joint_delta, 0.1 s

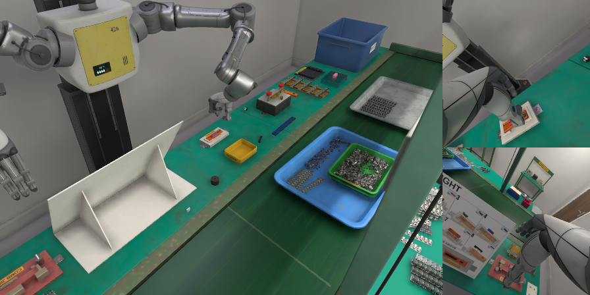R joints 9 134 -28 130 90 -20 43, 493 -501 1049, 0 0 -100, 100 0 0, 104, tips 9 -10 133, 25 112 135, 7 113 135, -11 113 131. L joints 76 59 -85 110 120 -92 -119, 476 243 838, -3 0 -100, 100 -3 -3, 13, tips 16 -31 122, 18 -72 124, 7 -47 80, -11 -43 72. Torso joints 666. Base. Camera 1193 -588 1552, -51 59 -62, 76 65 0

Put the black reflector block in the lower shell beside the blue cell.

R499500501499500499500500 L488560499518489473450501t500500500i500500500m500500499r500500500 B500500500
